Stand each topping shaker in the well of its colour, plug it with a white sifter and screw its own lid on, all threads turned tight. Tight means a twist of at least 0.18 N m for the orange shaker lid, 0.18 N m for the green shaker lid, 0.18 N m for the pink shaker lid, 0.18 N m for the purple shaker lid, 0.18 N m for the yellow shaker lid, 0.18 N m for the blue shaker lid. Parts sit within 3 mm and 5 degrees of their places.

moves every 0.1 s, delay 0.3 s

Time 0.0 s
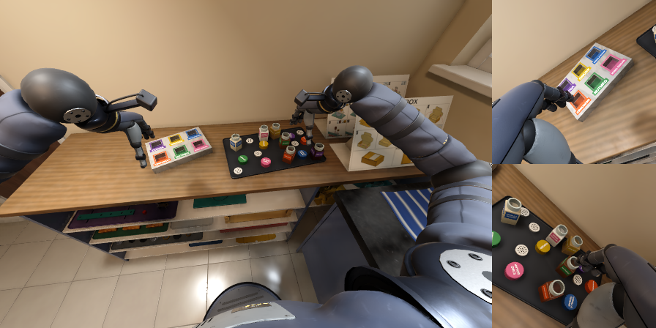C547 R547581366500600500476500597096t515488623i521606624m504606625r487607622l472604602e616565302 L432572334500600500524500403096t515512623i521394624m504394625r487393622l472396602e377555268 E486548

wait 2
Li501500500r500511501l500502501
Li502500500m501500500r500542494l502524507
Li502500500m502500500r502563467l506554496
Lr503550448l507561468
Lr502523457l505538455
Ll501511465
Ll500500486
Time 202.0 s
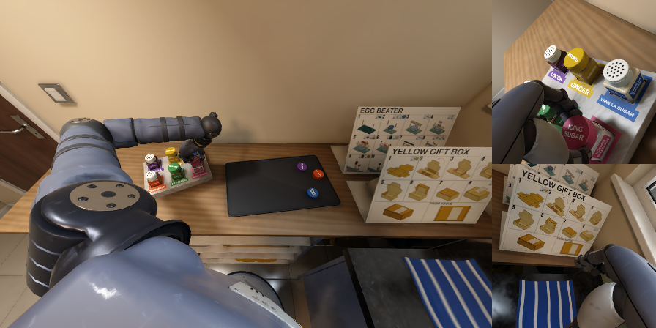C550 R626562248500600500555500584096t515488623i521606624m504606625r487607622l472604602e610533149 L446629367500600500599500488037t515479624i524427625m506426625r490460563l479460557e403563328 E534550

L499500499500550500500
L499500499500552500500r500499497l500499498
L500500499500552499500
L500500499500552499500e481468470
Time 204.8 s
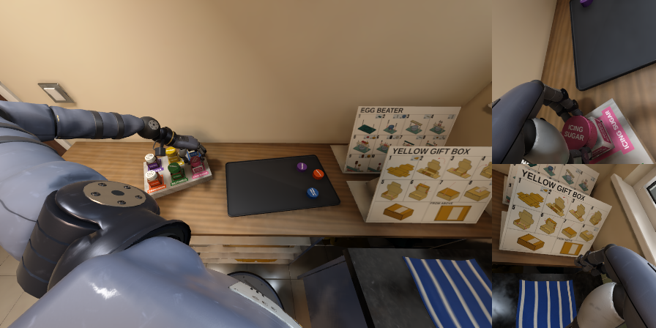C550 R626561248500600500555500584096t515488623i521606624m504606625r487607622l472604602e611534150 L446629367500600500407500464037t516479624i524428625m506427625r490457556l478458551e385536306 E534550

L499500500500534500500
L500500500500513501500
hold
L499500499
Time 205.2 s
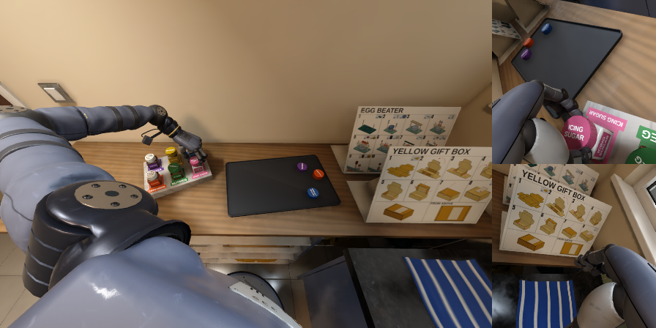C550 R626561248500600500555500584096t515488623i521606624m504606625r487607622l472604602e611533149 L446629367501600500405501532037t516479624i524428625m506427625r490457556l478458551e389547314 E534550

hold
hold
Lt501482496i499508498m500509497
Lt500497500i500501500m500502500
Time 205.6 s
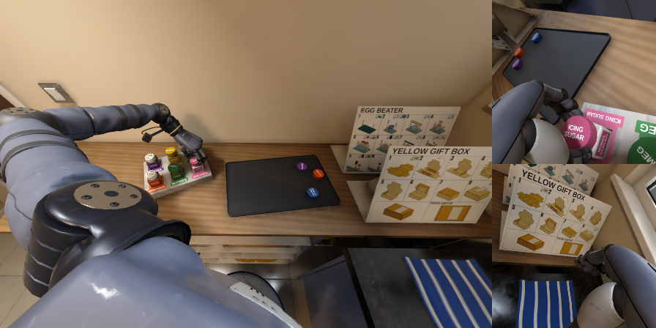C550 R626561248500600500555500584096t515488623i521606624m504606625r487607622l472604602e611534150 L446629367500600500407500536037t516479624i524428625m506427625r490457556l478458551e391549317 E534550

Lt500501500i500499500m500499500
L500500500500498500500t500502500i500498500m500498500
L500501500500486500500t500503500i500497500m500497500
L500501499500472500500t500506500i500494500m500494500r500501501l500501501
L500500499500460500500r500501502
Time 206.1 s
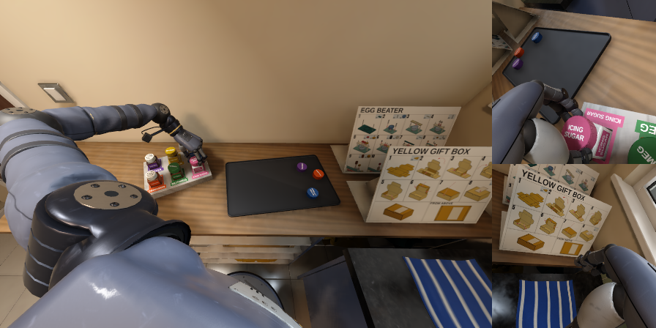C550 R626561248500600500555500584096t515488623i521606624m504606625r487607622l472604602e611534150 L445629367500600500407500536040t515481625i525427625m506426626r490457556l478458551e391549316 E534550

L500499499500454500500t500503500i499497500m500498500r500502506l501502505
L501499499501460500500r500501504l500501503
L501499500501470500500r500503504l501502504
L500500501500475500500t500499500r500501505l500501504
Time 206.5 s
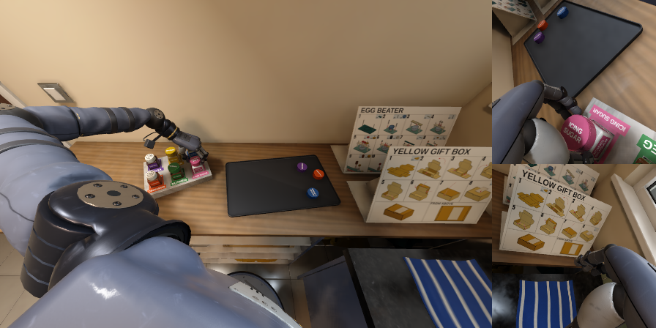C550 R626561248500600500555500584096t515488623i521606624m504606625r487607622l472604602e611534150 L446629367499600499400499498051t515486625i525421625m506420626r490458557l478459552e387543311 E534550

L500500501500476500500
L500500500500480500500r500499503l500500503
L501499500501486499500
L501499500501489500500r500500501
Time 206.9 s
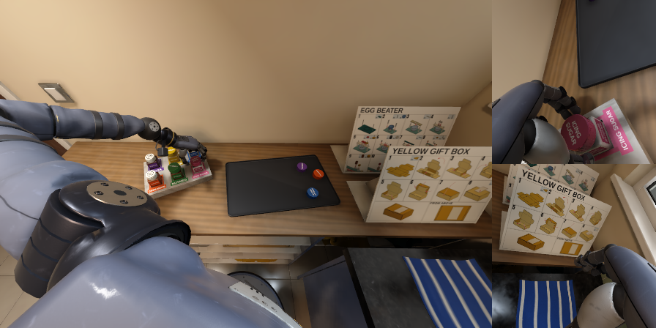C550 R626561248500600500555500584096t515488623i521606624m504606625r487607622l472604602e611534150 L445629367499600499414499450052t515487625i524421625m506420626r490461563l478461557e385534306 E534550

L501500499499490500500
L501501499499490499500
L500500501500490499500e493510493
L499500501500490500500
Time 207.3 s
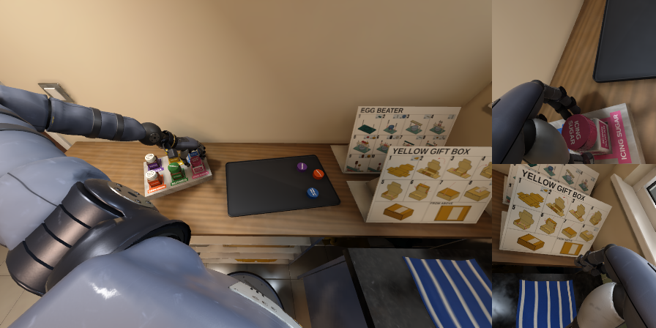C550 R626561248500600500555500584096t515488623i521606624m504606625r487607622l472604602e611534150 L446629367499600500428500431051t515486625i524421625m506420626r490460566l478461560e389526309 E534550

L499500500500489501500
L500500500500489500500
L501500501500490500500
L501500500500483501500
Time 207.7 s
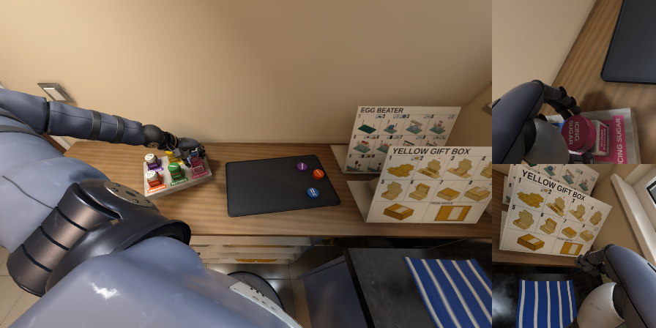C550 R626561248500600500555500584096t515488623i521606624m504606625r487607622l472604602e611534150 L446629367500600499439499421051t515486625i524421625m506420626r490460566l478461560e387529307 E534550

L500500500500470501500
L500499500501461500500
L500499501501454500500
L501500501500450500500
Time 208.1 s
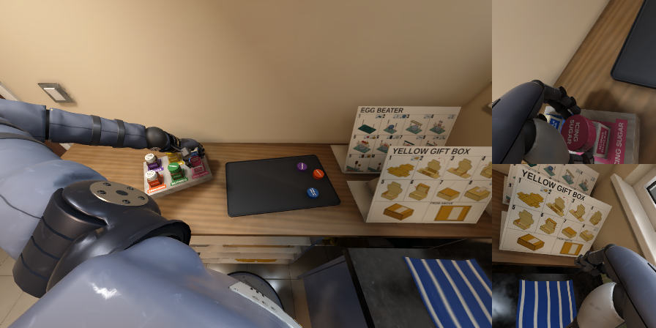C550 R626561248500600500555500584096t515488623i521606624m504606625r487607622l472604602e611534150 L446629367499600499456499410051t515486625i524421625m506420626r490460566l478461560e385533305 E534550

L501501501500448500500
L501501501500448500500
L500501500499448501500
L500501499499448501500
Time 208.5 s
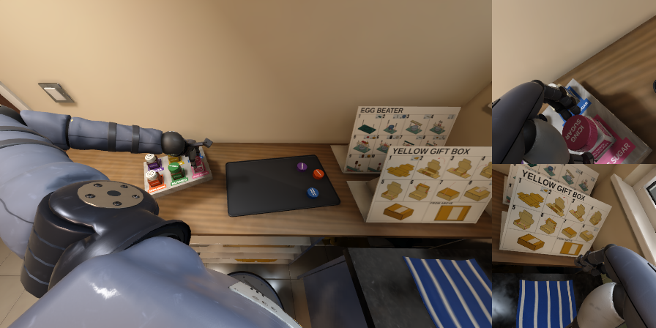C550 R626561248500600500555500584096t515488623i521606624m504606625r487607622l472604602e611534150 L446629367500600500521500402051t515486625i524421625m506420626r490460566l478461560e387543311 E534550

L500501499499448500500e528523525
L500501499499451500500
L501500500499470500500
L500501499499490500500
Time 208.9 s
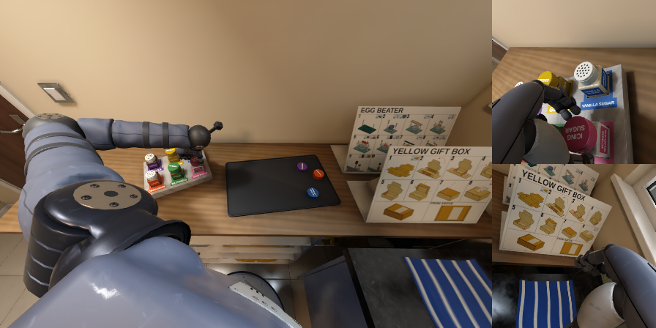C550 R626561248500600500555500584096t515488623i521606624m504606625r487607622l472604602e611534150 L446629368500600501584500446051t515486625i524421625m506420626r490460566l478461560e397558323 E534550

hold
hold
hold
hold
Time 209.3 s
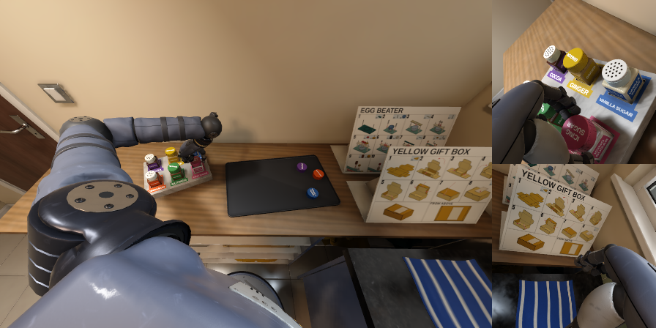C550 R626562248500600500555500584096t515488623i521606624m504606625r487607622l472604602e610533149 L446629367500600500600500490051t515486625i524421625m506420626r490460566l478461560e403562328 E534550

Lt500495500i500505500m500505500
hold
Lt500495500i500505500m500506500
Lt500496500i500505500m500506500
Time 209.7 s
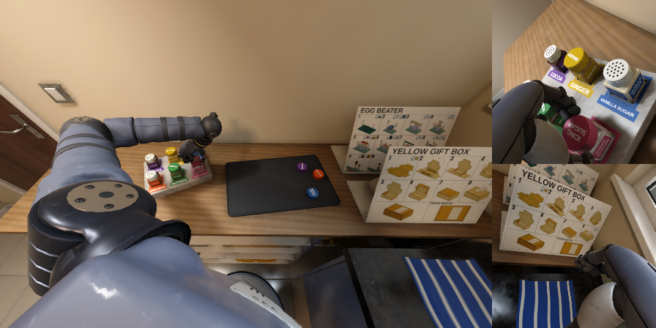C550 R626562248500600500555500584096t515488623i521606624m504606625r487607622l472604602e611533150 L446629367500600500599500490051t515486625i524421625m506420626r490460566l478461560e404562328 E534550

Lt499500500i500501500m500506500
Lt500490498i500504499m500504498r500500499l501499499
Lt501478495i499509498m500508497r500500497l501500497
Lt503470491i499513497m500512495l501500497
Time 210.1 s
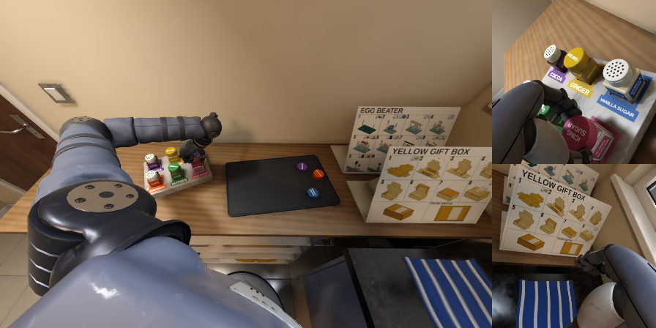C550 R626562248500600500555500584096t515488623i521606624m504606625r487607622l472604602e611533150 L446629367500600500599500490041t515482625i524426626m506426626r490460566l478461560e404562328 E534550

L500500500500507500500t503472492m499513495r500500497l501500497
L500500500500520500500t503472492i498515497m499515495r500500497l501500497
L500500500500534500500r500500497
L501500500500544500500t502472492r500500497l500500498
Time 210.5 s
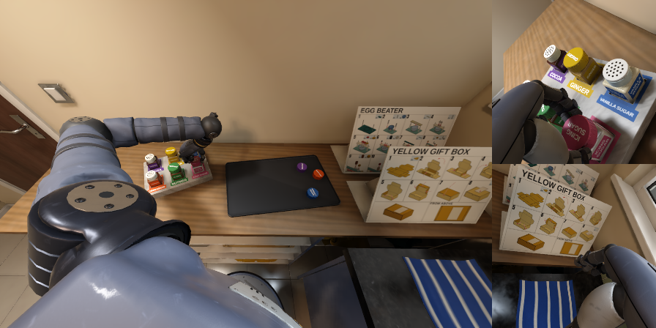C550 R626562248500600500555500584096t515488623i521606624m504606625r487607622l472604602e611533150 L446629367500600500599500489037t515479624i524427625m507427625r490460563l479461557e403562328 E534550

L501500500500549500500
L500500500500550500500r500499497l500499498
L500501499500550500500
L500501499499550499500
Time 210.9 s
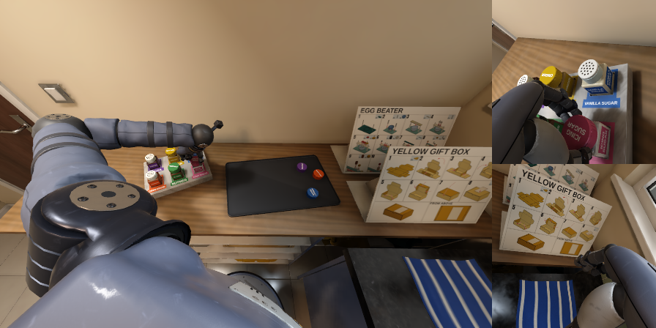C550 R626562248500600500555500584096t515488623i521606624m504606625r487607622l472604602e611533150 L446629368500600500579500438037t515479624i523427625m506427625r491460560l479461554e397557323 E534550

L500500499499550499500r499499499l500499499
L500501499500550499500
L500501499500544499500
L499500499500532499500r500499499l500499499e498488492
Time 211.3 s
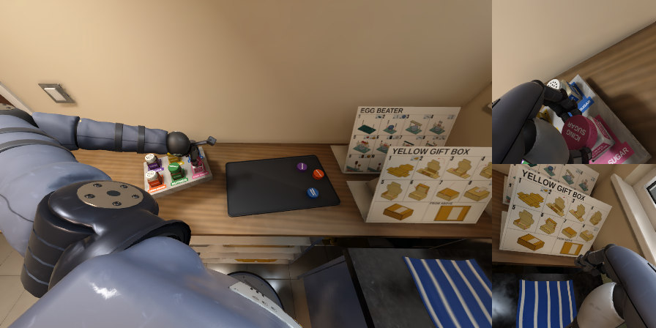C550 R626562248500600500555500584096t515488623i521606624m504606625r487607622l472604602e611533150 L446629367499600499514499401037t515479624i523427625m506427625r491459557l479460552e387544312 E534550

L500501500500524499500
L500501500499522500500
L500501500499522500500
L500500500500518500500
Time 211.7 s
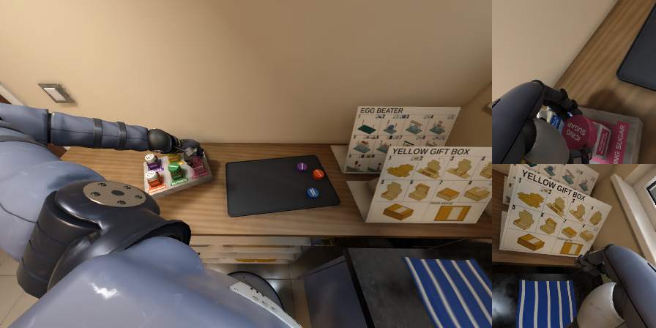C550 R626562248500600500555500584096t515488623i521606624m504606625r487607622l472604602e611533150 L446629367500600500456500410037t515479624i523427625m506427625r490458557l478459551e384534305 E534550

L500500500500513500500e507488507
L500500500500511500500
L499500500500510500500
L499500500500511500500
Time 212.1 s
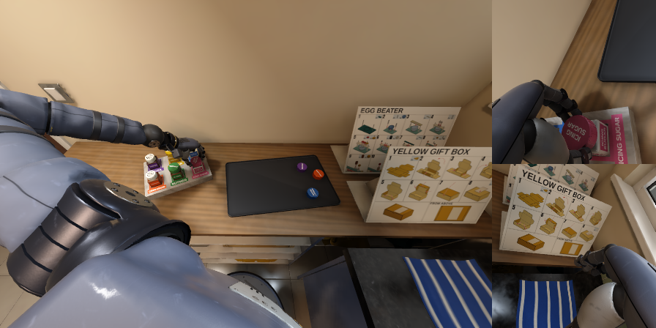C550 R626562248500600500555500584096t515488623i521606624m504606625r487607622l472604602e611533150 L446629367500600499432499426037t515479624i523427625m506427625r490458556l478458551e387528307 E534550

L500500500500511500500
L500500499500511500500
L500500499500511500500
L500500500500511500500
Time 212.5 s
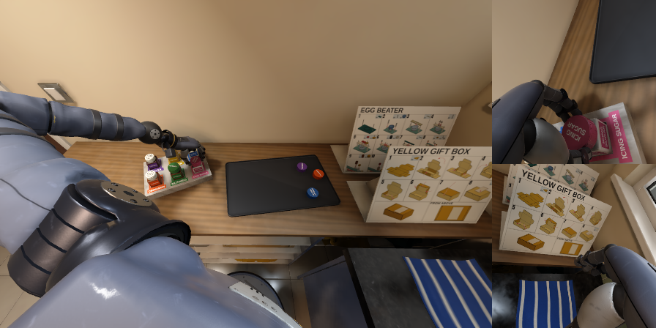C550 R626561248500600500555500584096t515488623i521606624m504606625r487607622l472604602e611534150 L446629367500600500421500438037t515479624i523427625m506427625r490458556l478458551e387530307 E534550

L500500500500510500500
L500500500500508500500
L500500500500507500500
L500500500500507500500
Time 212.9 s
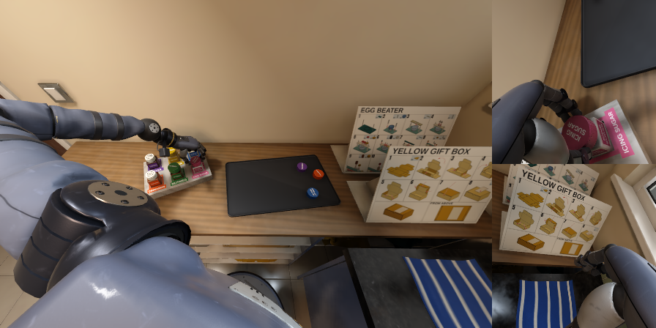C550 R626561248500600500555500584096t515488623i521606624m504606625r487607622l472604602e611534150 L446629367500600500413500451037t515479624i523427625m506428625r490458556l478458551e385535306 E534550

L500500499500507500500
L501500499500507500500
L500500500500511500500t501472492i499515496m500514496r500499499
L500500500500516500500
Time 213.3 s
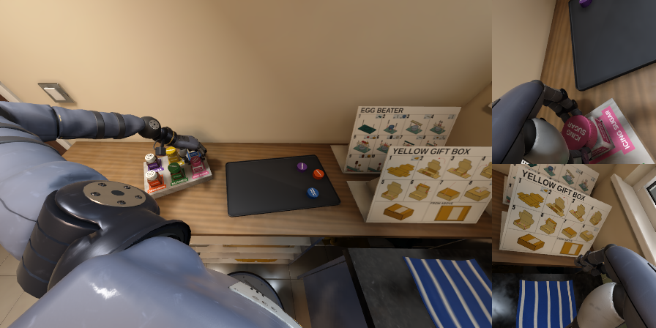C550 R626561248500600500555500584096t515488623i521606624m504606625r487607622l472604602e611534150 L446629367500600500408500462037t515479624i523427625m506428625r490458556l478458551e385537307 E534550

L500500500500516500500
L500500500500511500500
L500500500500508500500
L500500499500500500500
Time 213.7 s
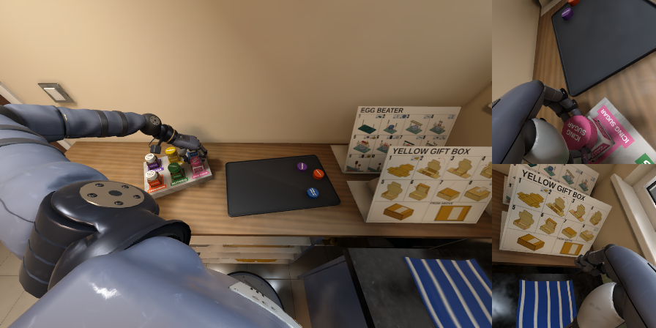C550 R626561248500600500555500584096t515488623i521606624m504606625r487607622l472604602e611534150 L446629367500600500402500480037t515480624i524427625m506428625r490457556l478458551e386540308 E534550

hold
hold
L500500500
hold
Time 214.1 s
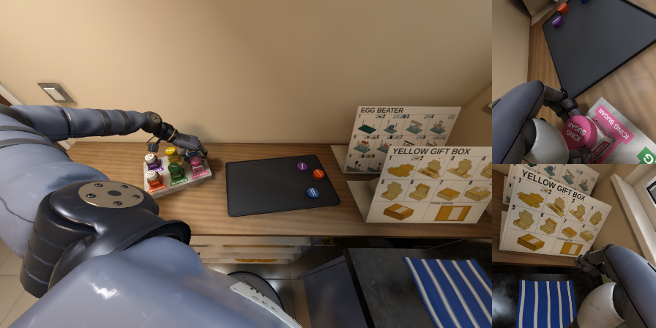C550 R626561248500600500555500584096t515488623i521606624m504606625r487607622l472604602e611534150 L446629367500600500401500486037t515480624i524427625m506428625r490457556l478458551e386541309 E534550

hold
L500500500500501500500
L500500500500509500500
L500500500500517500500
L500500500500520500500
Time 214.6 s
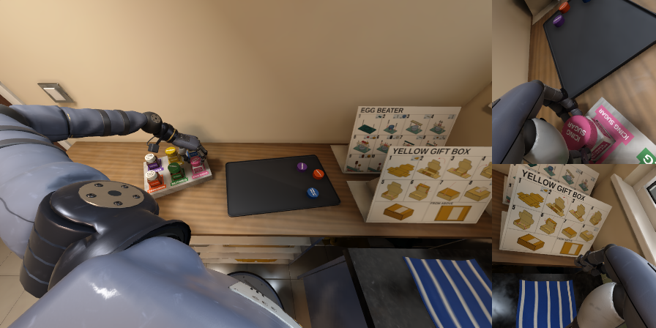C550 R626561248500600500555500584096t515488623i521606624m504606625r487607622l472604602e611534150 L446629367500600500401500486037t515480624i524427625m506428625r490457556l478458551e386541309 E534550

L500500499500519500500
L500500499500512500500
L500500499500505500500t497471492m501512496
hold
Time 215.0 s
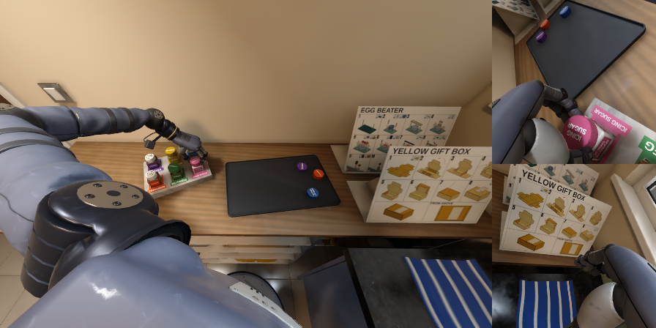C550 R626561248500600500555500584096t515488623i521606624m504606625r487607622l472604602e611534150 L446629367500600500400500509037t518480624i524427625m505428625r490457556l478458551e388544312 E534550

hold
L500499499t496478494i498511498m501509497
L500499500500500500500t498493499i499504499m501503499
Lt500501500i500499500m500499500
L500497499t500502500i500498500m500498500
L502488499500497500500t500503500i500497500m500497500
L505478500500492500500t500503500i500496500m500496500
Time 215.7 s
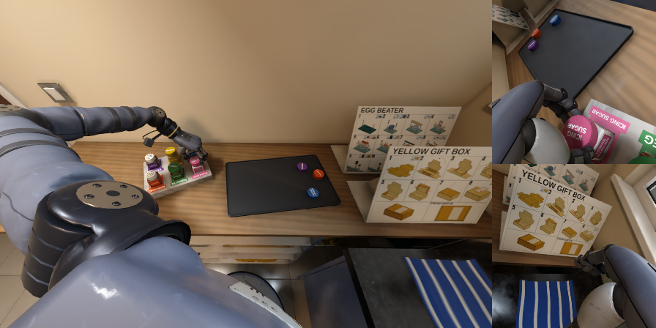C550 R626561248500600500555500584096t515488623i521606624m504606625r487607622l472604602e611534150 L446629367500600500401500516037t519480624i524427625m505428625r490457556l478458551e389546313 E534550

L517471501500486500500t498507500i500494500m501493500r500502504l500502504
L531471502500481500500t497505500i500496500r500501503l500501503
L547482502500479500500t497503500r500502507l501502506
L558495503500478500500t498500500i500499500r500501504
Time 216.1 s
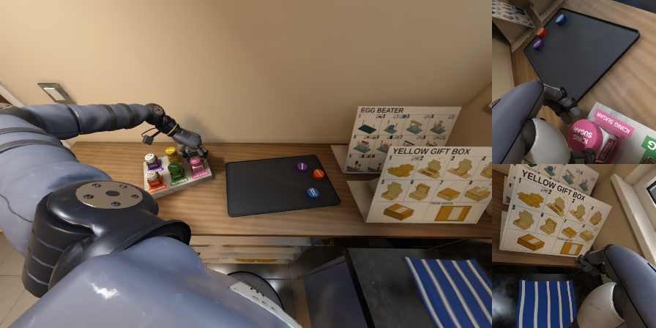C550 R626561248500600500555500584096t515488623i521606624m504606625r487607622l472604602e611534150 L447624367500600500401500510045t519483625i524423625m505425625r490457556l478458551e387544311 E534550

L562506503500479500500l500500503
L563511504500479500500r500500502l500500502
L564513503500479499500t499500500l500500502
L564513503500478499500r500500502
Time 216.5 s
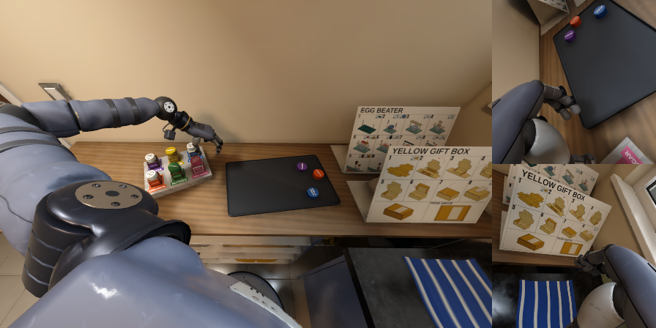C550 R626561248500600500555500584096t515488623i521606624m504606625r487607622l472604602e611534150 L466617369500600500402500480054t516488625i524419625m506419626r490460562l479461557e389545314 E534550

L565514503501478500500r500500502
L566514504501478500500e553541529
L565514504500478500500m501500500e561538526
L564515504500478500500
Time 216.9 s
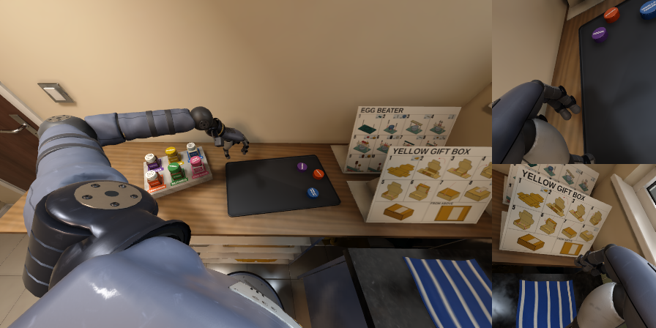C550 R626561248500600500555500584096t515488623i521606624m504606625r487607622l472604602e611534150 L494622370500600499413500451054t515488625i524419625m506419626r490460564l478461559e401561326 E534550

L564516503500477501500
L565515503501477501500
L565515503501478501500
L563515502500479501500
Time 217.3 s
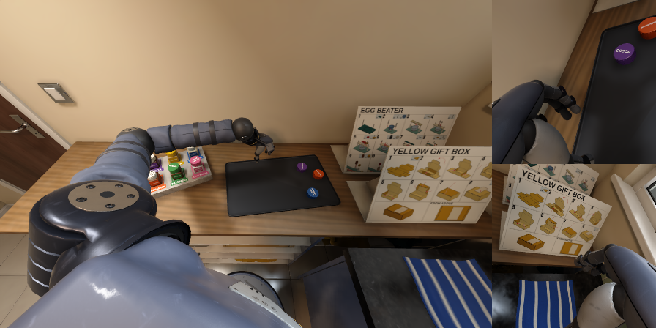C550 R626561248500600500555500584096t515488623i521606624m504606625r487607622l472604602e611534150 L522628371501600499434500425054t515488625i524419625m506419626r490460566l478461559e426579337 E534550

L556516502500478501500e574507491
L547516502501478501500
L533515501501481501500
L520514500500486501500
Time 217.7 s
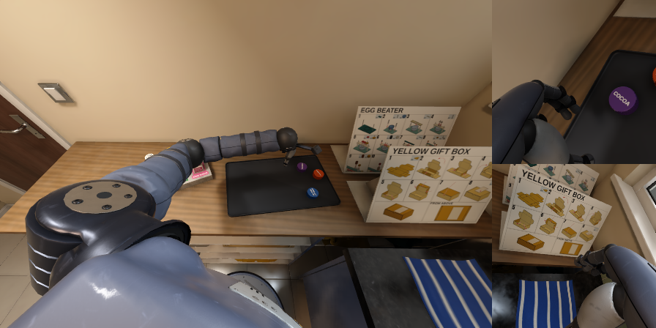C550 R626561248500600500555500584096t515488623i521606624m504606625r487607622l472604602e611534150 L551634373501600499462500408054t515488625i524419625m507419626r490460566l478461559e461589338 E534550

L509509501500492500500
L502503501500497500500
hold
hold
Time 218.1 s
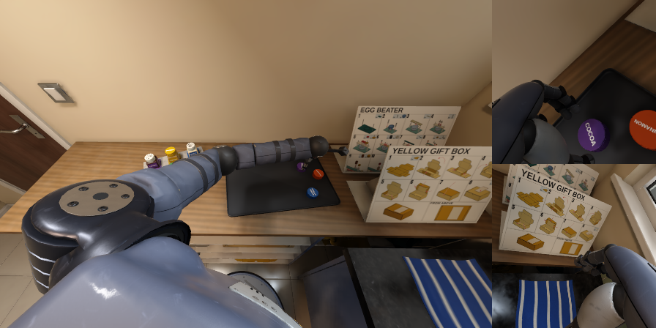C550 R626561248500600500555500584096t515488623i521606624m504606625r487607622l472604602e610534150 L567640374500600500488500401054t515488625i524419625m507419626r490460566l479461559e484590332 E534550

L499506499
L499511498
L500514499
L500514500
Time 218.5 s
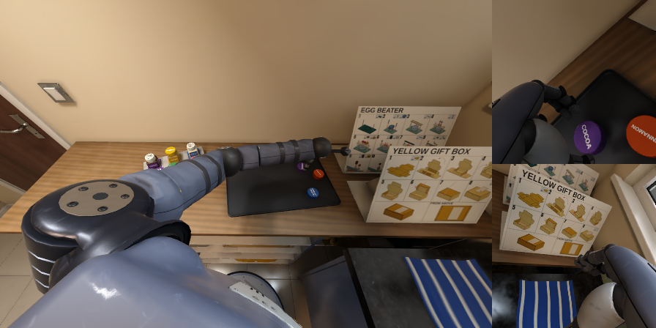C550 R626561248500600500555500584096t515488623i521606624m504606625r487607622l472604602e611534150 L568640374500600500491500400054t515488625i524419625m507419626r490460566l479461559e486590331 E534550

L499512500
L499507500
L500503500
L500501500
